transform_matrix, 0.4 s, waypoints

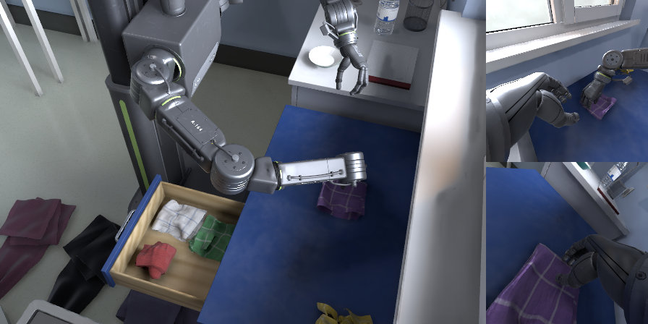R 584 -128 135, 0 0 -100, 3 100 0, 27, tips 13 20 105, 18 59 105, 3 59 105, -10 60 102, -23 61 92. L 531 28 334, -14 -56 -82, -95 31 -5, 29, tips 13 -18 105, 18 -60 105, 3 -60 105, -11 -60 102, -23 -62 92. Base. Camera 606 -992 1217, -23 60 -77, 95 32 -3
right matrix: -1.000 0.030 0.000 0.584 0.030 1.000 -0.002 -0.128 0.000 -0.002 -1.000 0.135; gripper: 0.027; thumb: 0.013 0.020 0.105; index: 0.018 0.059 0.105; middle: 0.003 0.059 0.105; ring: -0.010 0.060 0.102; little: -0.023 0.061 0.092
left matrix: -0.280 -0.950 -0.136 0.531 -0.770 0.307 -0.560 0.028 0.574 -0.052 -0.818 0.334; gripper: 0.029; thumb: 0.013 -0.018 0.105; index: 0.018 -0.060 0.105; middle: 0.003 -0.060 0.105; ring: -0.011 -0.060 0.102; little: -0.023 -0.062 0.092
base: 0.000 0.000 0.000

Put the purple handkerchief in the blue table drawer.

right matrix: -0.999 0.038 -0.002 0.585 0.038 0.999 -0.002 -0.125 0.002 -0.002 -1.000 0.122; index: 0.018 0.059 0.106; middle: 0.003 0.058 0.105
left matrix: -0.281 -0.950 -0.136 0.532 -0.770 0.307 -0.560 0.028 0.574 -0.053 -0.817 0.334; gripper: 0.031; thumb: 0.012 -0.019 0.105; middle: 0.003 -0.061 0.105; ring: -0.010 -0.060 0.102; little: -0.023 -0.062 0.091
